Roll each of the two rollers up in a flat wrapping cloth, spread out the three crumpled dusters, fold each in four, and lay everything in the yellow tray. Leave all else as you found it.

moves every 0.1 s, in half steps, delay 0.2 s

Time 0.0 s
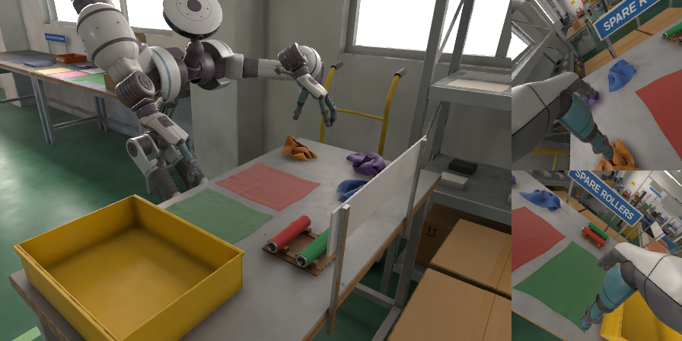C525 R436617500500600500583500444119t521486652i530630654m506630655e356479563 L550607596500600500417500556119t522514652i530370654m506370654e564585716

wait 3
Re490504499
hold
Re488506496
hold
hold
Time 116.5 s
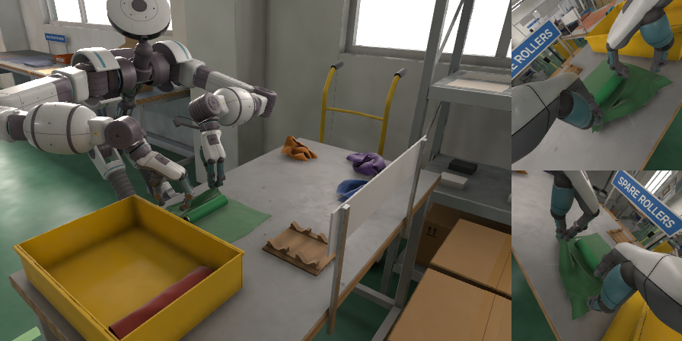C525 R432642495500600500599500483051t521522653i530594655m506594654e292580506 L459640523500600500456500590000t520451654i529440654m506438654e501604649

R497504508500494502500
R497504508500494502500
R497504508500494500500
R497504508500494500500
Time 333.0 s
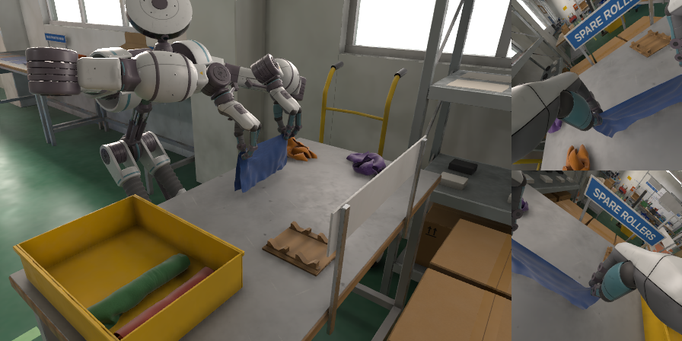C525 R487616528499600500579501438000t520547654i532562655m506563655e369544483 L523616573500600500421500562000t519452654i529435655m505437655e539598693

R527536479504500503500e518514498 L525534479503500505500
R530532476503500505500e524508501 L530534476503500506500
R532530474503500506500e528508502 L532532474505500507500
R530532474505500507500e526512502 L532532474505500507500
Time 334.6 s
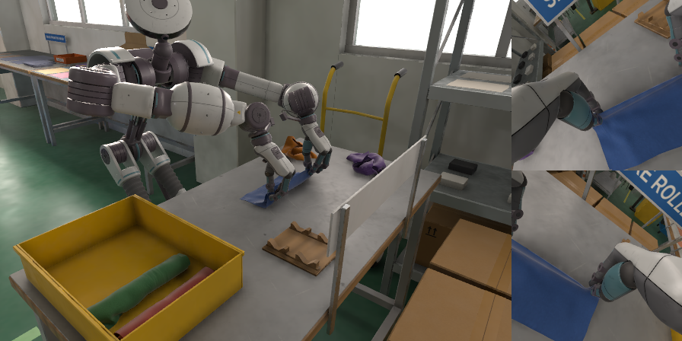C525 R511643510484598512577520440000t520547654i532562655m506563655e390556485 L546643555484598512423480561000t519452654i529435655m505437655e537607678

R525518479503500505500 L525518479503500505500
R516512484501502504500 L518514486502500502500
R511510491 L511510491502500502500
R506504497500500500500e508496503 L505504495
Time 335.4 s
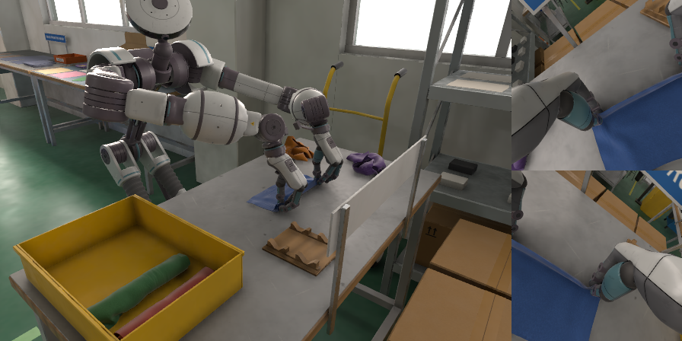C525 R518648505480597516576526440000t520547654i532562655m506563655e398560487 L553648549479596516424474560000t519452654i529435655m505437655e536608670

hold
R500502498t504531488i496481492 L502502498498500498500i500521491m502511495
R502500498497500495500t503521492i497490496m500496497 L502500498497500495500t504479492i500513495m501504497
R505500497495500493500t502501497i499508499m499510499 L502500498495500493500t503499497i502495499m500490499
R505500497493500491500t502488499i499519500m500513499 L505500497493500491500t502513499i503486500m500487500
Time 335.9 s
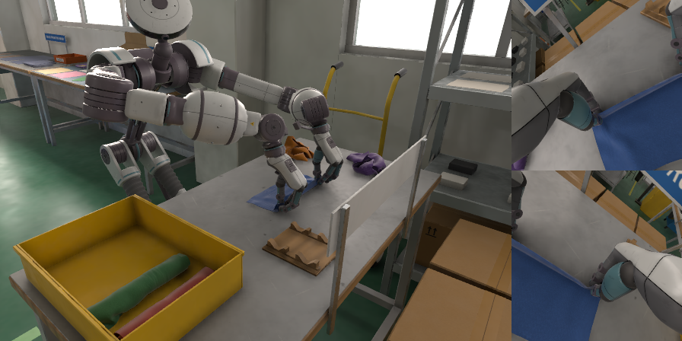C525 R518649504480597515576525440000t520547654i532562655m506563655e398561487 L554649549481597515424475560000t519452654i527435655m506437655e536608670

R505500495491500491500t502484500i499520500m500519500 L507500495491500489500t502517500i501482501m500481501
R505500495491500489500i499516500m500513501 L505500495491500489500i500486500
R507500495491500489500t500494501i499506500m500506501 L505502495491500489500t500506501i500494499m500494500
R507502495491500489500t500499500i500501500 L507502495489500488500i500499499
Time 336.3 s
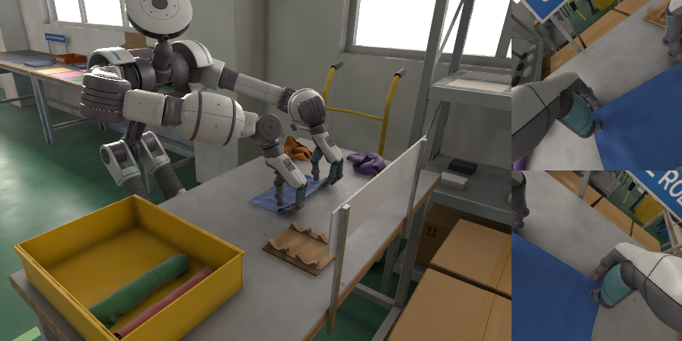C525 R519648503486599510577517439025t522535653i530581655m506580654e397561486 L555648548487599510422484561025t522465653i530419656m506420655e536609672

R509500491489500488500 L509500493489500490500e502500514
R514498488489500488500 L514498490491500491500
R520494485491500491500e506494503 L523494483491500491500
R523494481493500491500 L523494479493500491500
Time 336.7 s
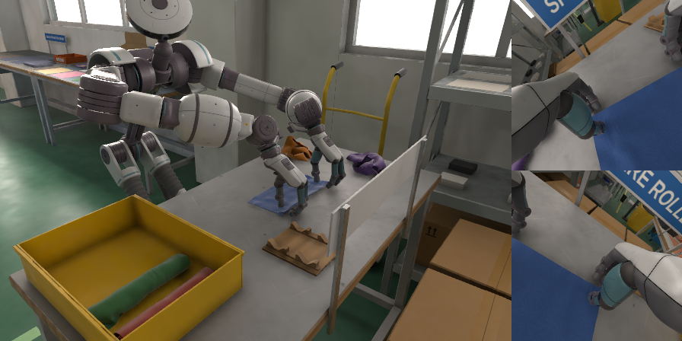C525 R522648501495600503578506438030t522533653i530584655m506583655e395562486 L557649546495600504422494562031t521468654i530417654m506417655e536610675

R516494486 L518494486
L505502497
R502498500
hold
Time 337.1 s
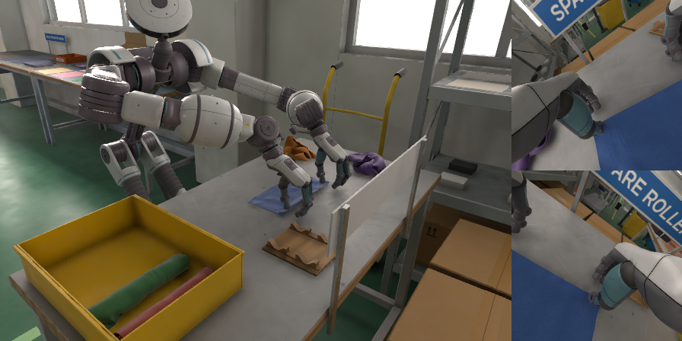C525 R525648498500600500579500438030t522533653i530584655m506583655e396561486 L561648543500600501421499562031t521468654i530417654m506417655e536609674

hold
hold
R508470499500488500500t500496500i500503500m500504500 L506482499500506500500
R514442500500478500500t500493500i500507500m500507500 L512462500500510500500
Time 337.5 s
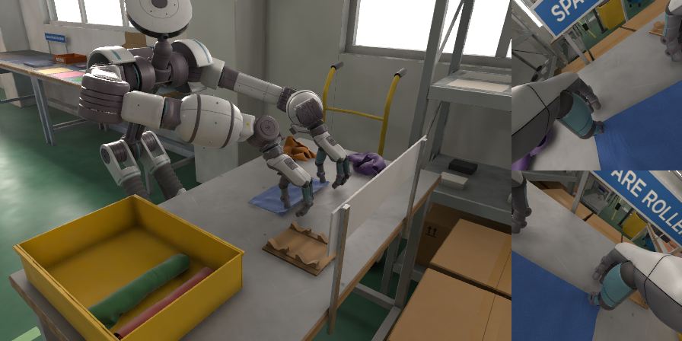C525 R525647499500600500579500438030t522533653i530584655m506583655e396561486 L561648543500600500421500562031t521468654i530417654m506417655e536609674

R511438506500470500500t500491500i500509500m500509500e486472498 L513450508498514500500e504488501
R504462517500468500500e486482498 L508456517500516500500e509476523
R501478520502466500500e482492496 L505462525500516500500
R499486522502466500500e486494496 L504462529500516500500
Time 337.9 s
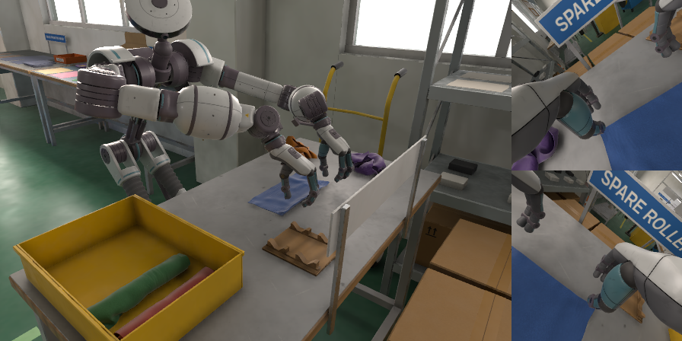C525 R527639499500600499586500449043t521526653i530590655m506590655e394558486 L563641544500600500425500567031t521468654i530417654m506417655e536607675

R497488524502466500500 L501468535500516502500
R496488526500466500500 L501470538500514502500
R498488526500468500500 L499470540500514500500
R499488524502468500500 L497472540500514500500
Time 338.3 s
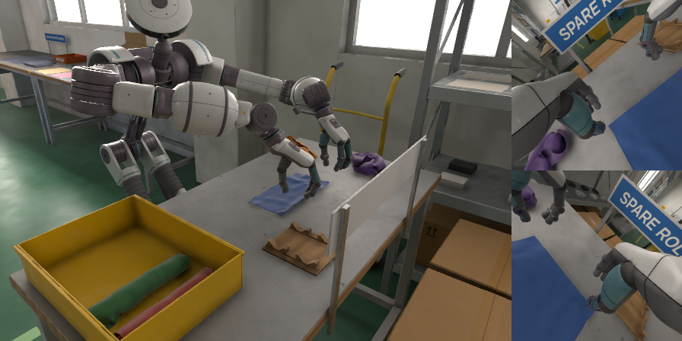C525 R527635504500600499596500472049t521523653i530593655m506593655e391556485 L563634550500600500434500575031t521468654i530417654m506417655e538602682

R497488524502466500500 L499472540500516502500
R497488524502466500500e496504497 L501474540500516502500e501490524
R498492526502466500500e500504500 L499472538500514500500e501484540
R500494528502466500500 L499474540500514500500
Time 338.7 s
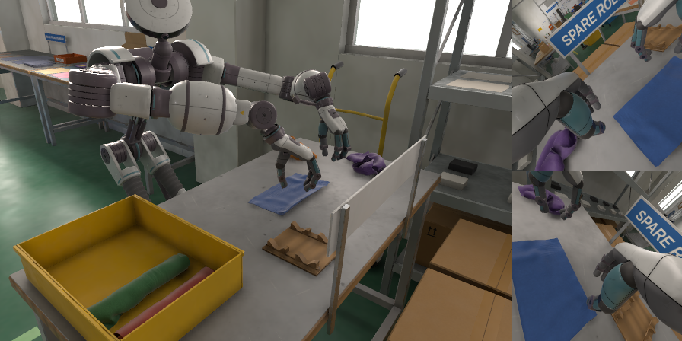C525 R526632510500600499600500499049t521523653i530593655m506593655e390557485 L563627559500600500443500582031t521468654i530417654m506417655e538600691

R500500532502466500500 L498472542500514502500
R500504532500468500500 L498474542500514502500
R498506532500468500500 L500476542500512500500
R499504534502466500500 L500478542500512500500
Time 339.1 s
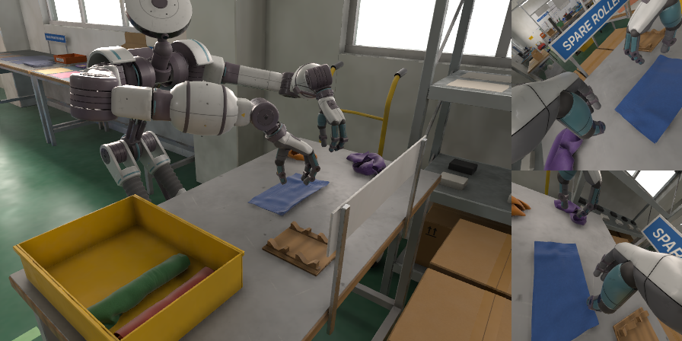C525 R526631516500600500597500523049t521523653i530593655m506593655e391560485 L562621568500600500452500588031t521468654i530417654m506417655e538597700

R499506534502466500500e520518505 L498478542502510502500
R499508534500466502500e518518504 L498480544502510502500
R499506534500466500500e520522505 L500480544500510500500
R499510536502466502500e523526507 L500484546500510500500
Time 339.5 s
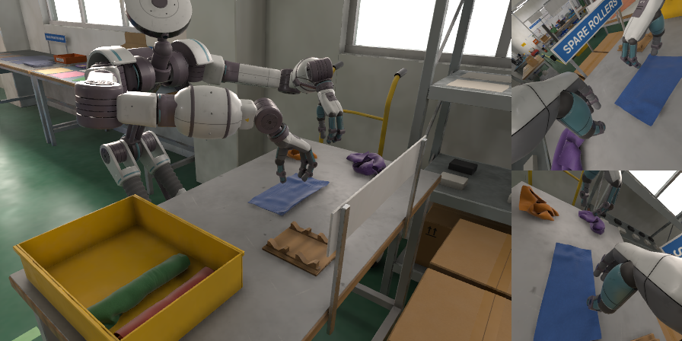C525 R526632523500600500589500546049t521523653i530593655m506593655e393564485 L562616576500600500459500591031t521468654i530417654m506417655e537594708

R502500533502468500500e523520507 L500476542500510502500
R499506534500468500500e523522507 L500482544500510502500
R498510530500470502500e521520507 L499488538502508502500
R501500524500476502500e523508509 L502482533500506500500
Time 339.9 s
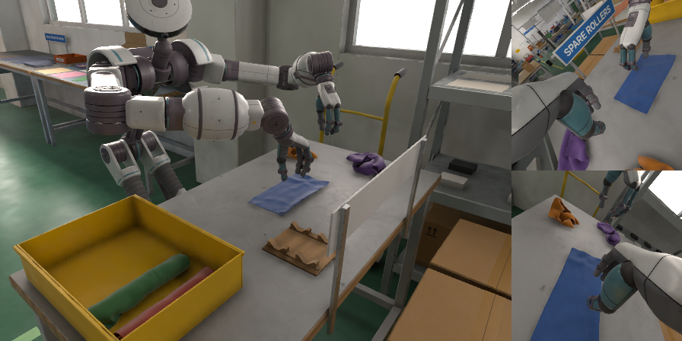C525 R525633530500600500575500566050t521523653i530593655m506593655e398568486 L561613586500600500466500594031t521468654i530417654m506417655e535591717

R500504518502482502500e519508509 L499490524500506500500
R500502512502488500500 L500492516
R499504506500494500500 L499498508
hold
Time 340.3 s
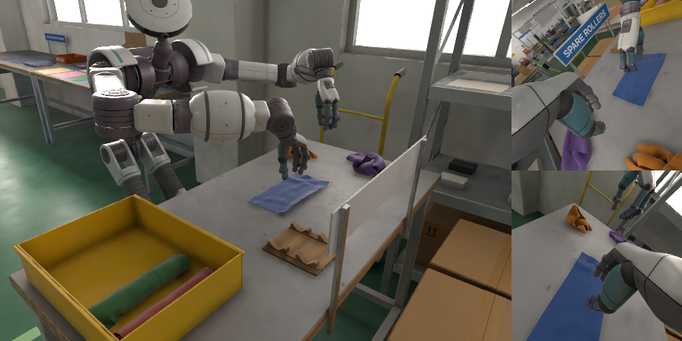C525 R525634535500600500564500577050t521523653i530593655m506593655e402572488 L561610592501600500471501596031t521468654i530417654m506417655e533589723

hold
hold
R500508500
R500518500
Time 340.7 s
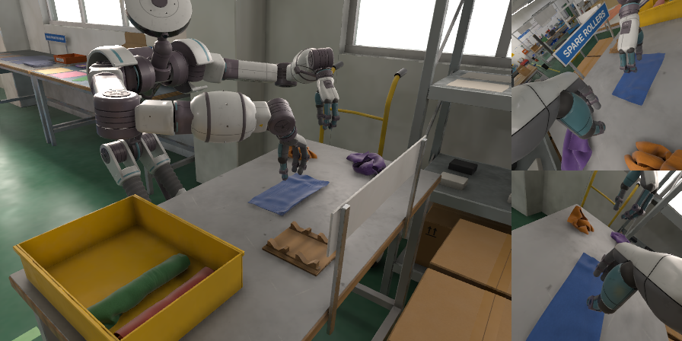C525 R525635535500600500562500579050t521523653i530593655m506593655e403572488 L561610593500600500471500596031t521468654i530417654m506417655e533589724

R500530500
R500536498
R500542498
R500544500e502516500
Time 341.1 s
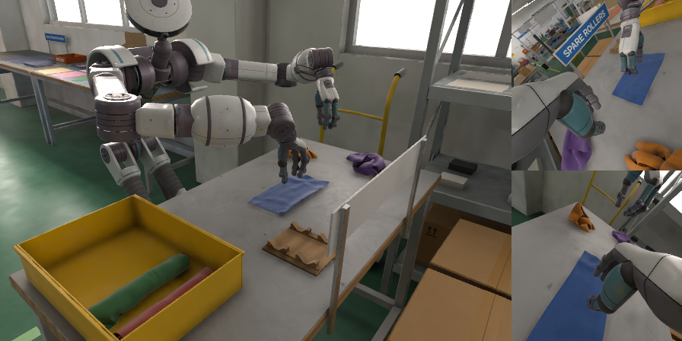C525 R525638535500600500562500579050t521523653i530593655m506593655e403574488 L561609593500600500471500596031t521468654i530417654m506417655e533589724

R500538500
R500532498
R500522498
R500518500
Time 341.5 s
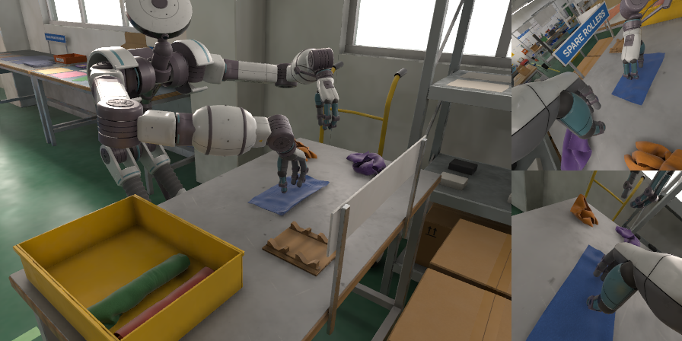C525 R525647535500600500562500579050t521523653i530593655m506593655e403578489 L561610593500600500471500596031t521468654i530417654m506417655e533590724

hold
R500504500
Rm500501500
hold
hold
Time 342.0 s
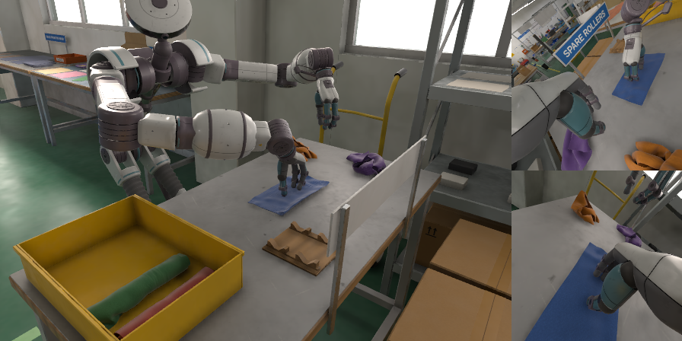C525 R525650535500600500562500579049t521523653i530593655m506593654e403580489 L561609593500600500471500596031t521468654i530417654m506417655e533590724

hold
R500504500
Ri499501500
R500506500m500501500
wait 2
Rt500503500i500497500m500497500
Rt500505500i501496500m500496500
Ri501496500m500496500
Rt500504500i500496500m500496500
Rt500503500i500496500m500496500
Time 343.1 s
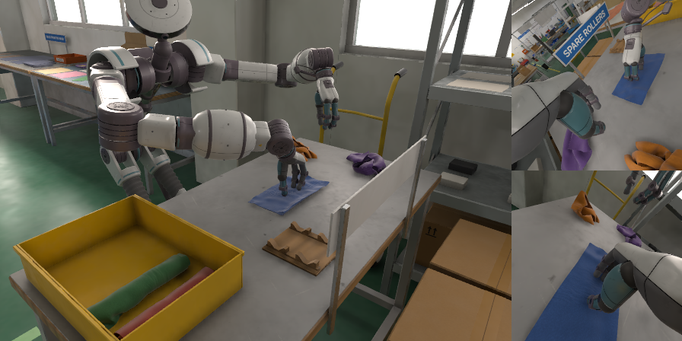C525 R525650535500600500562500579044t521526653i530591654m506590654e403580489 L561609593500600500471500596031t521468654i530417654m506417655e533590724

Rt500503500i500496500m500496500
Rt500504500i500496500m500496500
Rt500504500i500496500m500496500
Rt500504500i500496500m500496500
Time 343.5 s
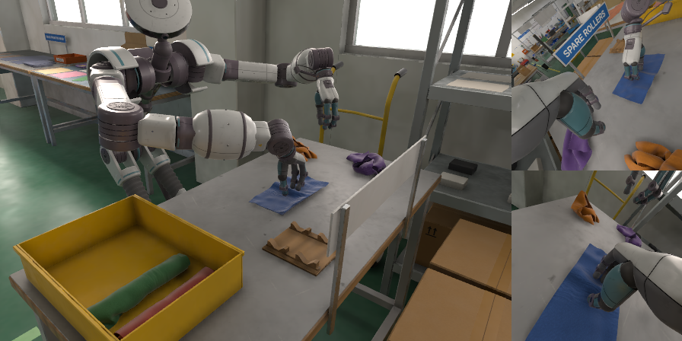C525 R525650535500600500562500578037t521528653i530586654m506585654e403580489 L561609593500600500471500596031t521468654i530417654m506417655e533590724

Rt500504500i500496500m500496500
Rt500504500i500496500m500496500
Rt500505500i500496500m500496500
Rt500505500i500496500m500496500
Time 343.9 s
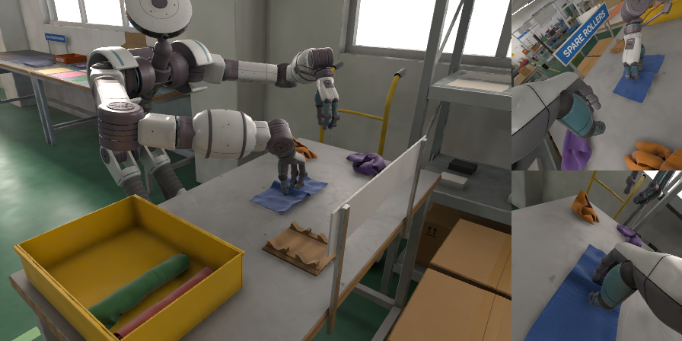C525 R525650535500600500562500578028t521532653i530581654m506580654e403580489 L561609593500600500471500596031t521468654i530417654m506417655e533590724

Rt500505500i500496500m500496500
Rt500505500i500496500m500496500
Rt500505500i500496500m500496500
Rt500505500i500496500m500496500
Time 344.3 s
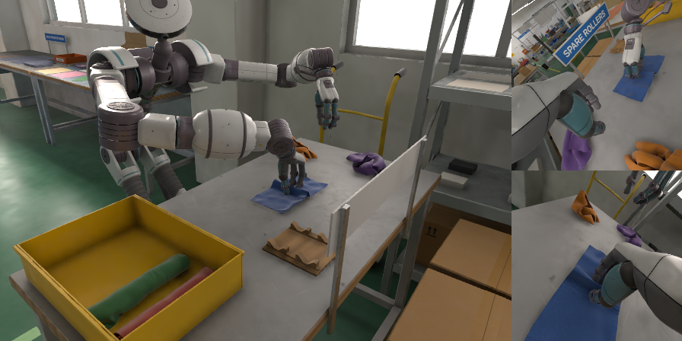C525 R525650535500600500562500578019t521537653i530577654m506576654e403580489 L561609593500600500471500596031t521468654i530417654m506417655e533590724

Rt500505500i500496500m500496500
Rt500505500i500495500m500495500
Rt500506500i500494500m500495500
Rt501502499i500496499m500495500
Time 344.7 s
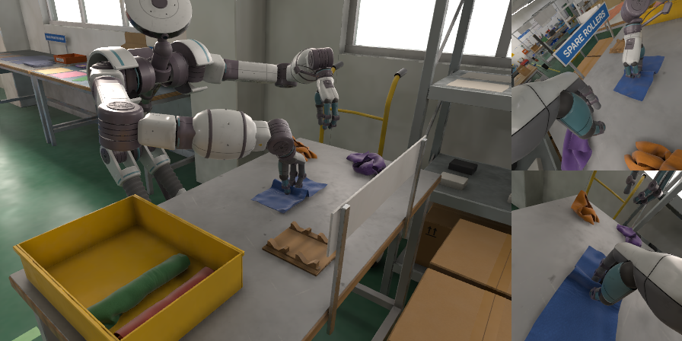C525 R525650535500600500562500578010t521541654i530573655m506571654e403580489 L561609593500600500471500596031t521468654i530417654m506417655e533590724

Ri500499499m500495500
Rt501502499m500494500
Rm500494499
Rt501513497i500492498m500497498
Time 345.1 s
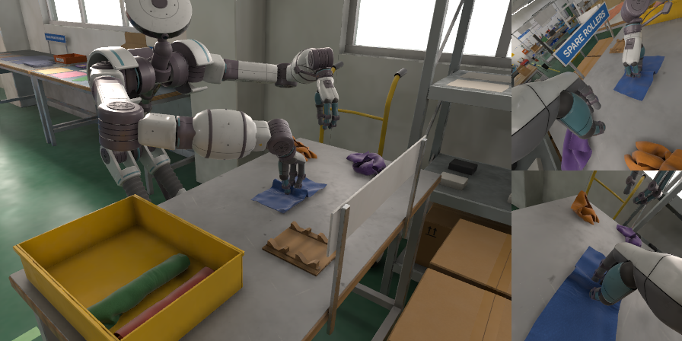C525 R525650535500600500562500578008t521541654i530572655m506566655e403580489 L561609593500600500471500596031t521468654i530417654m506417655e533590724

Rt502523492i499485495m500496496
Rt504530488i499480492m501493495
hold
hold
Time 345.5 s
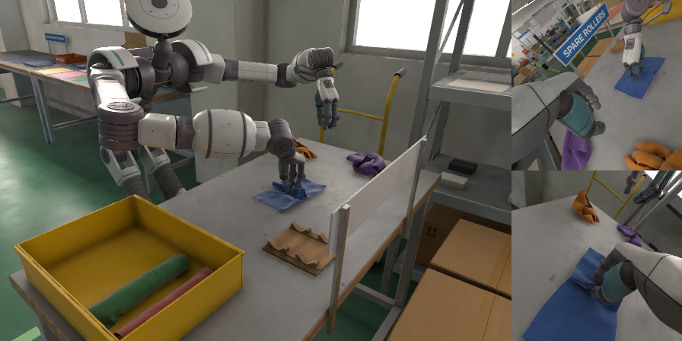C525 R525650535500600500562500579000t521546653i529567654m505564654e403580489 L561609593500600500471500596031t521468654i530417654m506417655e533590724

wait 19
R500500500
R500494500
R500488500m500491496
R500482500
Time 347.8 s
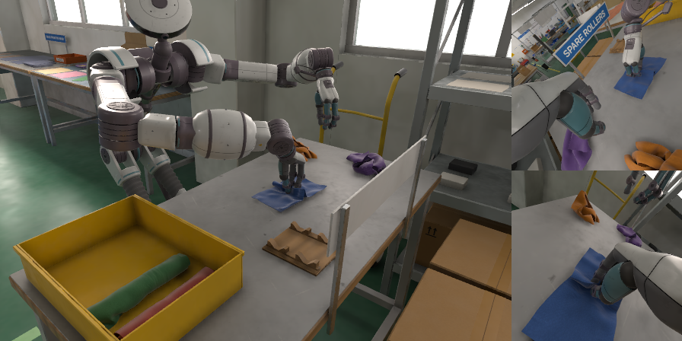C525 R525650535500600500562500579000t521546653i529567654m506564654e403580489 L561609593500600500471500596031t521468654i530417654m506417655e533590724

R500476500
R500474500e502482500
R500478500
R500482500
